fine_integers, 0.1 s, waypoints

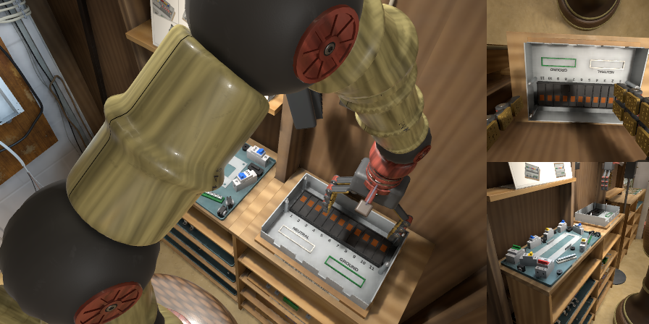R 500 -196 223, 0 0 -100, 0 100 0, 132. Base. Camera 54 -190 919, 51 34 -79, 55 -84 -1
50038,-19623,22260,-2,-31380,-21,13195,0,0,0

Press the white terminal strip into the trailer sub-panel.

50020,-19540,19383,2,-31409,1,13200,0,0,0
